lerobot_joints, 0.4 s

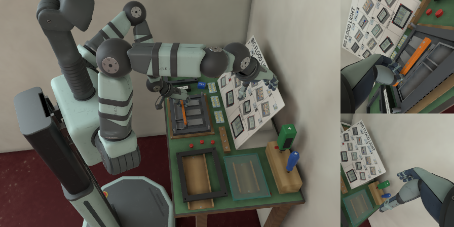R joints 170 -14 -36 99 -43 -35 11, 496 -264 1223, 0 0 -100, 100 0 0, 81, tips 13 -10 103, 18 89 104, 3 90 105, -11 90 102. L joints 116 15 34 128 32 47 -20, 437 104 831, 13 11 -99, -92 39 -8, 5, tips 13 -32 104, 20 -50 105, 5 -49 105, -8 -36 46. Torso joints 715. Base. Camera 42 -710 1869, 24 59 -77, 88 -46 -8
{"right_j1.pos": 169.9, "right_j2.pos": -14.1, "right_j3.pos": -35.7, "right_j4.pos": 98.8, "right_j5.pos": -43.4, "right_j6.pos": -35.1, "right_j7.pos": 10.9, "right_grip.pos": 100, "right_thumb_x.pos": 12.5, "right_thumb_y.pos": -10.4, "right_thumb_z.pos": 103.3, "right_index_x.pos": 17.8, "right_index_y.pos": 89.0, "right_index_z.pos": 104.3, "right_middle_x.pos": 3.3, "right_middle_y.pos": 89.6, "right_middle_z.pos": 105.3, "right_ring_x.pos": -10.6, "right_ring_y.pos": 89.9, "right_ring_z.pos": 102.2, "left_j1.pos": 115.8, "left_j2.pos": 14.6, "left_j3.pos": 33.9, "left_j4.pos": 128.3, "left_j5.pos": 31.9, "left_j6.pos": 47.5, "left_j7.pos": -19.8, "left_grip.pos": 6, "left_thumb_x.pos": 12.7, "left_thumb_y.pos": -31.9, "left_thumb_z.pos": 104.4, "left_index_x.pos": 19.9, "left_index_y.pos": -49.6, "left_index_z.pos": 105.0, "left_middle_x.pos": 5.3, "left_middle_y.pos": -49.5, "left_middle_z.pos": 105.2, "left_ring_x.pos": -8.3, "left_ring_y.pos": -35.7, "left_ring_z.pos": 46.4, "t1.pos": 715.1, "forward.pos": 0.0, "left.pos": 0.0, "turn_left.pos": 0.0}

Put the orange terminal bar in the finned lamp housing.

{"right_j1.pos": 169.9, "right_j2.pos": -14.2, "right_j3.pos": -35.7, "right_j4.pos": 98.8, "right_j5.pos": -43.4, "right_j6.pos": -35.1, "right_j7.pos": 10.9, "right_grip.pos": 100, "right_thumb_x.pos": 12.5, "right_thumb_y.pos": -10.3, "right_thumb_z.pos": 103.3, "right_index_x.pos": 17.8, "right_index_y.pos": 89.0, "right_index_z.pos": 104.3, "right_middle_x.pos": 3.3, "right_middle_y.pos": 89.6, "right_middle_z.pos": 105.3, "right_ring_x.pos": -10.6, "right_ring_y.pos": 89.9, "right_ring_z.pos": 102.2, "left_j1.pos": 115.4, "left_j2.pos": 14.8, "left_j3.pos": 33.5, "left_j4.pos": 127.5, "left_j5.pos": 30.5, "left_j6.pos": 46.5, "left_j7.pos": -21.7, "left_grip.pos": 0, "left_thumb_x.pos": 14.2, "left_thumb_y.pos": -47.4, "left_thumb_z.pos": 98.2, "left_index_x.pos": 18.4, "left_index_y.pos": -42.5, "left_index_z.pos": 102.3, "left_middle_x.pos": 5.1, "left_middle_y.pos": -42.2, "left_middle_z.pos": 101.5, "left_ring_x.pos": -8.3, "left_ring_y.pos": -35.8, "left_ring_z.pos": 46.4, "t1.pos": 715.0, "forward.pos": 0.1, "left.pos": -0.1, "turn_left.pos": 0.0}
